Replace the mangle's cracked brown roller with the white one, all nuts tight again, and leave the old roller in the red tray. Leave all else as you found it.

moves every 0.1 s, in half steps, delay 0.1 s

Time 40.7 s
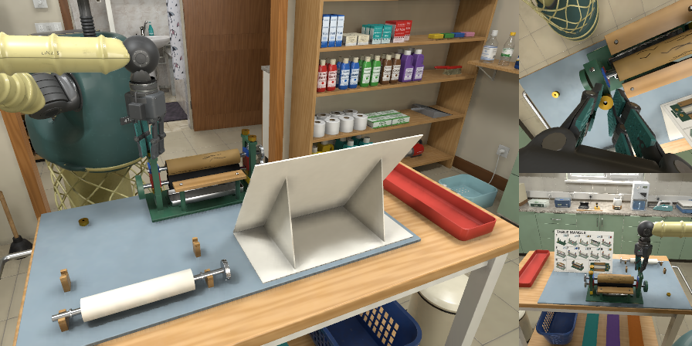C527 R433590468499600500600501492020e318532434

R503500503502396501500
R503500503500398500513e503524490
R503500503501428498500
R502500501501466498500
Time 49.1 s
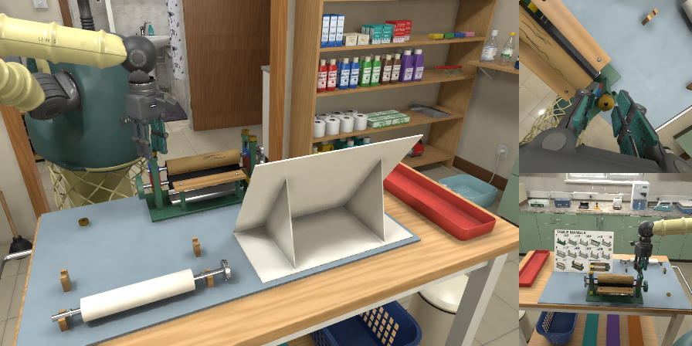C527 R433590468501600500426501433033e317512444

R499498502498610499500
R499500502499610502500e507458529
R502498501499610502500
R502498501498610499500e510456535
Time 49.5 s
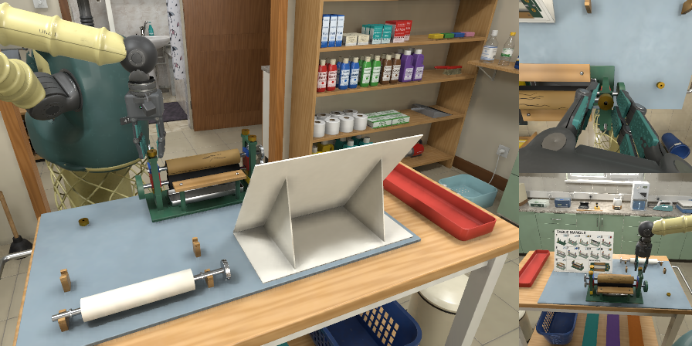C527 R433590468501600500400501497033e318505449

R500498500498610499500
R497500500500610500500e512450542
R500498500500598500485e513456540
R502498501500558500500
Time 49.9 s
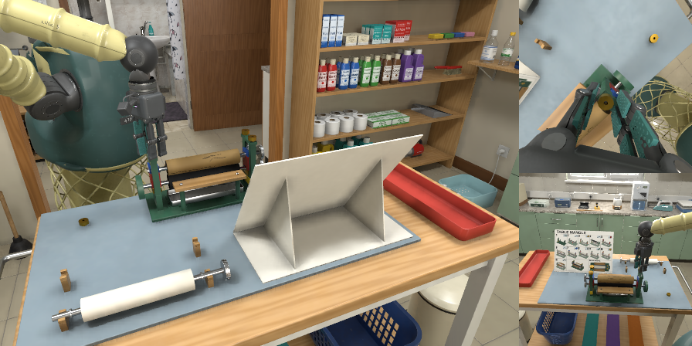C527 R433590468500600500437500578033e320492459

R500500500500504500500
R500500500500444500500e491528474
R502500501500402500500e486548457
R502500501500388500497e485554453
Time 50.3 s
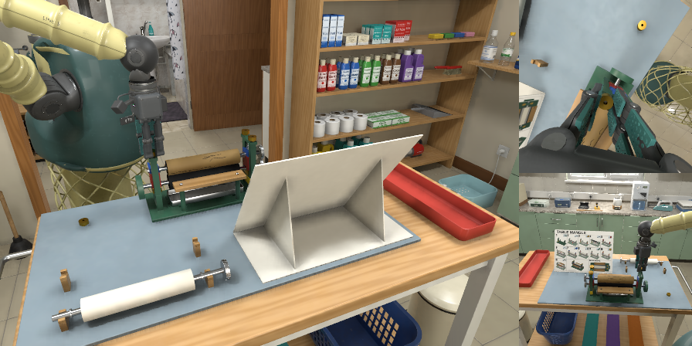C527 R433590468500600499428500570020e319496456

R502500501500388500500
R502500501501388498500e489552460
R502500501503390500500
R502500501503390500500e494550466
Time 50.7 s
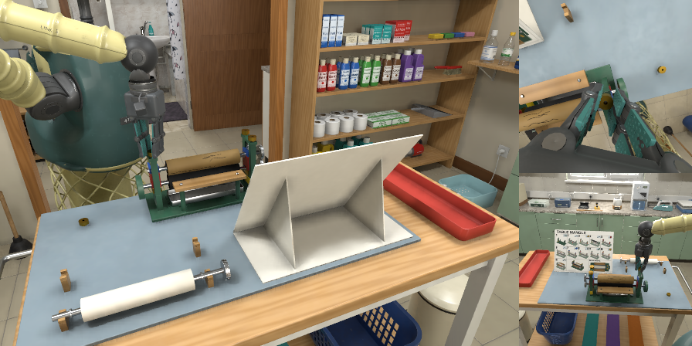C527 R433590468501600499400501495020e317506448

R502500501500390500500
R503500503501390498500e498544472
R503500503503390500500e499544473
R503500503502390501500
